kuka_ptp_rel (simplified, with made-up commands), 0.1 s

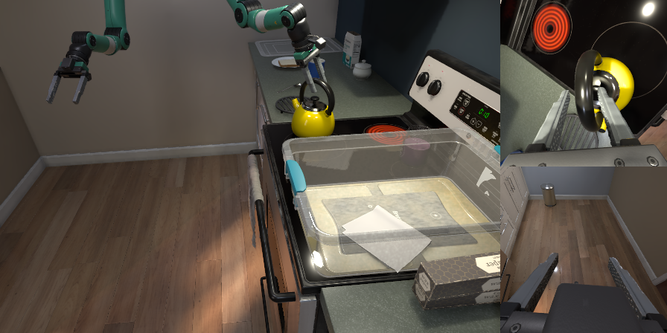R joints 0 12 98 0 -53 0, 535 -200 1112, 84 0 -54, 0 -100 0, 80. L joints 42 47 57 160 91 1, 336 615 1099, -8 39 -92, 71 -63 -32, 44. Torso joints 567. Base. Camera 1469 531 1522, -82 -12 -56, -12 99 -3

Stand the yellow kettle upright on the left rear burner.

; hold
